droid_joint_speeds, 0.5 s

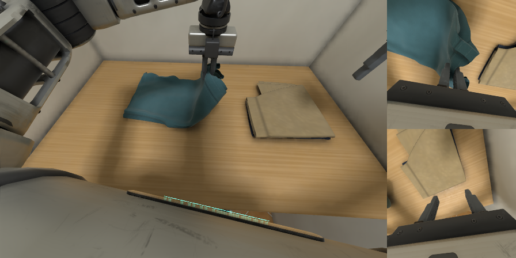R joints 122 60 -108 91 -74 99 31, 449 -346 231, 0 0 -100, -1 -100 0, 63. L joints 95 18 -85 84 -86 97 -105, 470 43 164, 0 1 -100, 15 -99 0, 10. Torso joints 353. Base. Head 12 57. Camera 108 14 412, 53 11 -84, 20 -98 0

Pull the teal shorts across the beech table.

[0.00, 0.00, 0.00, 0.00, 0.00, 0.00, 0.00, 0.43, 0.06, 0.29, 0.07, 0.20, 0.07, 0.10, -0.07, 0.95, 0.000, 0.000, 0.000, 0.000, 0.00, 0.00]
